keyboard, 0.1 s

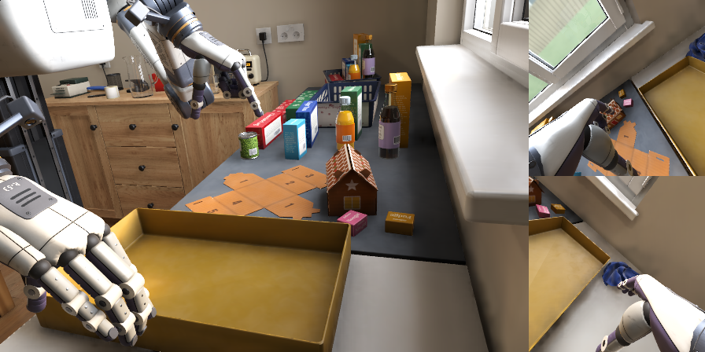R -190 236 292, 0 100 0, 97 0 -23, 96, tips 15 -12 123, 21 106 124, 4 105 125, -13 107 122, -28 104 102. L -80 145 670, 0 100 0, -97 0 23, 72, tips 15 12 123, 15 -105 124, 6 -44 74, -10 -39 68, -21 -39 60. Base. Camera 369, -3 38 93, 100 9 0

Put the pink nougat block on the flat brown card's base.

R> x15 index -1 0 0 middle 1 -27 -17 ring 0 -28 -9 little 2 -24 5 L> x1 ring 0 -1 1
